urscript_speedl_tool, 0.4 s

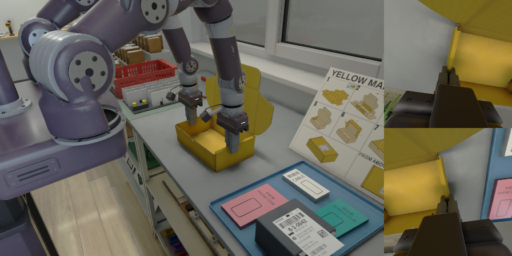R 98 474 724, 1 100 -1, 54 -2 -84, 8. L -31 474 926, 0 100 2, 53 1 -84, 8. Base. Camera 1323, -3 48 88, 100 6 0

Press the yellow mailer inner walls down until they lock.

speedl(in_tool([-0.003, 0.000, 0.022, 0.01, 0.00, -0.02]), a=5) # right
rq_move(236) # right
speedl(in_tool([-0.001, 0.000, 0.024, -0.01, -0.02, 0.00]), a=5) # left
rq_move(236) # left
set_base([0.000, 0.000, 0.000])
